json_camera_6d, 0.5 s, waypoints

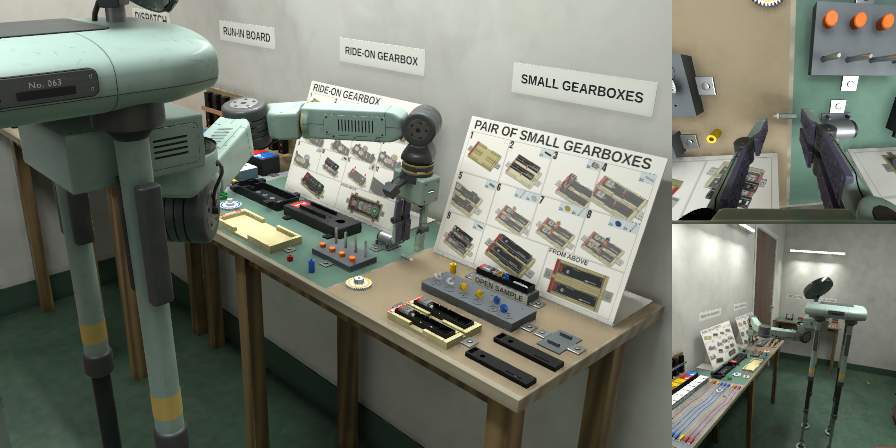R 155 29 1469, -5 90 43, -65 -36 67, 40. Base. Camera 628, -1 -93 -37
{"arm": {"position": [0.155, 0.029, 1.469], "rotation": [-0.762, 0.246, -0.599, -0.646, -0.358, 0.674], "gripper": 0.040}, "base": [0.000, 0.000, 0.000]}

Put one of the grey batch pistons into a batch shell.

{"arm": {"position": [0.148, 0.056, 1.478], "rotation": [-0.762, 0.245, -0.600, -0.646, -0.357, 0.675], "gripper": 0.040}, "base": [0.000, 0.000, 0.000]}
